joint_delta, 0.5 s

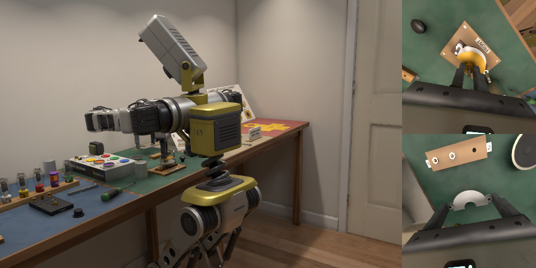R joints 84 17 -85 50 -96 89 -156, 591 -154 55, 0 0 -100, -15 99 0, 100. L joints 84 7 -88 110 85 -93 141, 299 -47 71, 0 0 -100, -62 79 0, 20. Torso joints 344. Base. Camera -937 914 501, 70 -68 -21, -70 -71 -4

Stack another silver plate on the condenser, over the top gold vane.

R500500500500500500500492 L486501485498482511498492 B500500500
